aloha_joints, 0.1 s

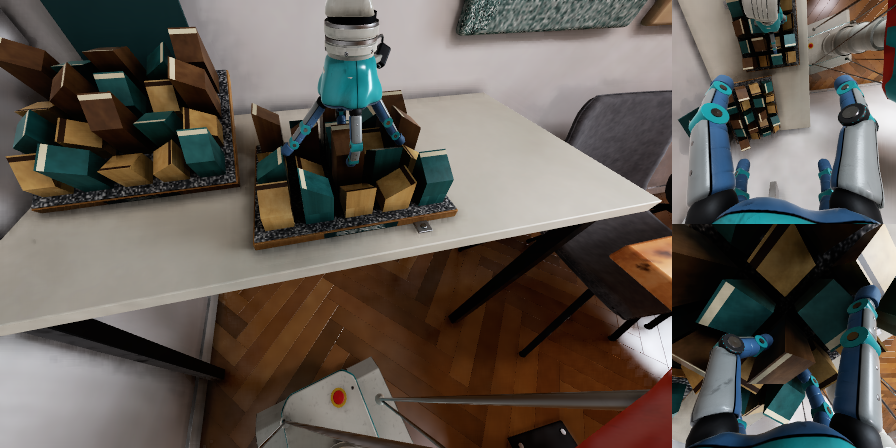R joints 60 42 -66 101 -110 88 78, 438 -171 85, 1 -1 -100, -98 19 -1, 38, tips 0 -25 123, 89 0 115, 0 27 122, -94 0 110. L joints 129 26 -84 54 -53 106 -95, 449 14 516, 0 0 -100, -89 -45 0, 126, tips 0 73 123, 73 0 123, 0 -73 123, -73 0 123. Torso joints 494. Base. Head -23 50. Camera 148 -30 283, 59 -25 -77, -39 -92 0
[2.245, 0.456, -1.471, 0.936, -0.928, 1.844, -1.659, 1.00, 0.000, 0.073, 0.123, 0.073, 0.000, 0.123, 0.000, -0.073, 0.123, -0.073, 0.000, 0.123, 1.048, 0.739, -1.151, 1.756, -1.915, 1.535, 1.369, 0.30, 0.000, -0.025, 0.123, 0.089, 0.000, 0.115, 0.000, 0.027, 0.122, -0.094, 0.000, 0.110, 0.494, 0.000, 0.000, 0.000, -0.397, 0.871]

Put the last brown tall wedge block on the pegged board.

[2.245, 0.456, -1.471, 0.934, -0.928, 1.844, -1.661, 1.00, 0.000, 0.073, 0.123, 0.073, 0.000, 0.123, 0.000, -0.073, 0.123, -0.073, 0.000, 0.123, 1.045, 0.735, -1.154, 1.746, -1.920, 1.530, 1.364, 0.18, 0.000, -0.006, 0.114, 0.093, 0.000, 0.111, 0.000, 0.000, 0.110, -0.098, 0.000, 0.107, 0.494, 0.000, 0.000, 0.000, -0.396, 0.870]
